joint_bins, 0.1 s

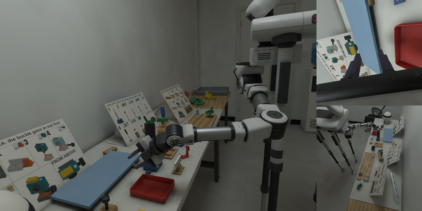R joints -109 73 89 88 82 41 122, 665 501 113, 81 1 -59, -59 -1 -81, 41. Torso joints 658. Base. Camera 248 1134 517, 41 -88 -23, -91 -40 -7

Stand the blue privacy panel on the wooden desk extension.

135 120 123 120 124 123 139 187 128 128 128 128
